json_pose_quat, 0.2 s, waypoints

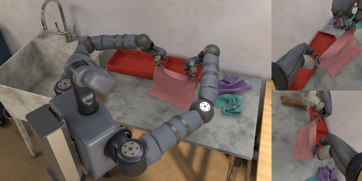R 641 23 192, -1 -2 -100, 7 100 -2, 0, tips 16 41 123, 18 55 124, 6 45 62, -10 43 56, -22 42 51. L 587 193 194, -1 0 -100, -100 -7 1, 0, tips 15 -40 123, 16 -55 124, 6 -45 63, -10 -43 56, -22 -42 51. Base. Camera -229 -694 1141, 43 59 -68, 77 -63 -6
{"right": {"position": [0.641, 0.023, 0.192], "rotation": [0.003, -0.033, -0.999, 0.009], "gripper": 0.000, "thumb": [0.016, 0.041, 0.123], "index": [0.018, 0.055, 0.124], "middle": [0.006, 0.045, 0.062], "ring": [-0.010, 0.043, 0.056], "little": [-0.022, 0.042, 0.051]}, "left": {"position": [0.587, 0.193, 0.194], "rotation": [0.005, 0.731, -0.683, -0.005], "gripper": 0.000, "thumb": [0.015, -0.040, 0.123], "index": [0.016, -0.055, 0.124], "middle": [0.006, -0.045, 0.063], "ring": [-0.010, -0.043, 0.056], "little": [-0.022, -0.042, 0.051]}, "base": [0.000, 0.000, 0.000]}

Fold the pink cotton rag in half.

{"right": {"position": [0.638, 0.023, 0.206], "rotation": [0.000, -0.029, -0.999, 0.013], "thumb": [0.017, 0.055, 0.117], "index": [0.019, 0.041, 0.118], "ring": [-0.010, 0.043, 0.055], "little": [-0.021, 0.042, 0.051]}, "left": {"position": [0.584, 0.192, 0.208], "rotation": [0.005, 0.731, -0.682, -0.006], "thumb": [0.019, -0.069, 0.109], "index": [0.022, -0.027, 0.109], "ring": [-0.010, -0.042, 0.056], "little": [-0.021, -0.041, 0.051]}}
